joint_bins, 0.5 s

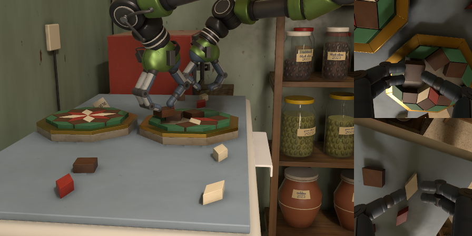R joints 26 -1 86 33 -60 122, 478 -359 41, 0 0 -100, -93 -36 0, 23, tips 0 -20 129, 12 20 131, -12 19 131. L joints -19 29 49 35 -96 62, 543 -3 61, 0 0 -100, -71 -71 0, 24, tips 0 21 129, 12 -20 131, -12 -20 131. Torso joints 816. Base. Camera 373 928 273, 14 -96 -24, -99 -14 -2

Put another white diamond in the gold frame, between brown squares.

128 130 118 131 135 123 45 128 128 128 128 128 128 128 128 128 128 135 107 127 139 120 19 128 128 128 128 128 128 128 128 128 128 128 128 128
